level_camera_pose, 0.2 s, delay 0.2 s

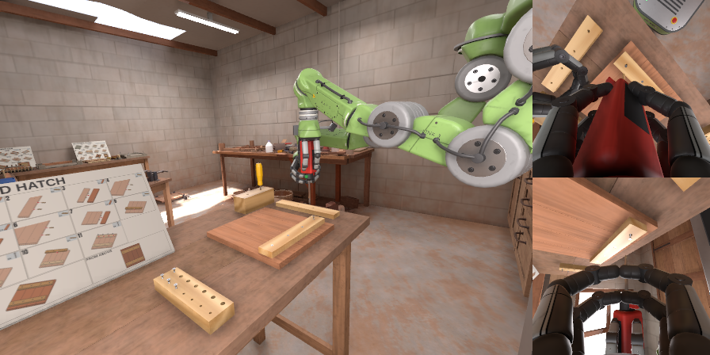R 134 209 864, -10 65 -76, 99 0 -13, 0, tips 18 -8 130, 18 5 130, -18 6 131, -18 -7 130. L 133 140 791, -1 100 5, 3 5 -100, 18, tips 21 16 144, 18 -18 145, -18 -16 145, -18 17 145. Base. Camera 364, -1 21 98, 100 6 0
R534552466490565424599500487000t500500500i500500500m500500500r500500500 L533535448499600505503505400018t500500500i500500500m500500500r500500500 B500500500

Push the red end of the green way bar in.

R533552466490565424599500487000t500501499i500497498m500498498r500503498 L532534448497600504534505406003t497471484i500544471m500543472r499458473
